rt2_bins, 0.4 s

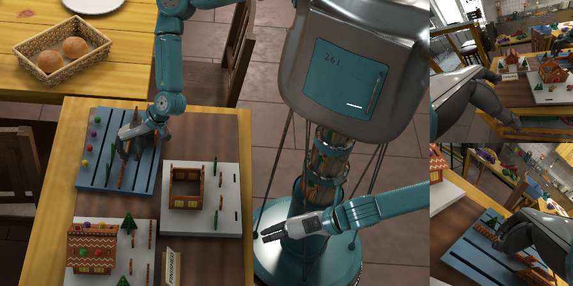R 410 -475 96, 12 6 -99, 42 -91 -1, 13, tips 15 33 124, 21 61 126, 4 61 126. L 499 45 241, -30 -40 -87, -79 61 -1, 96, tips 15 12 123, 21 -106 124, 4 -106 125. Base. Camera 1497 279 1624, -61 -28 -74, -49 87 8

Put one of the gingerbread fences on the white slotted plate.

0 136 116 115 128 128 128 219 128 128 128 128 128 128 128 128 128 128 128 128 128 128 128 0 128 128 128 128 128 128 128 128 128 128 128 128
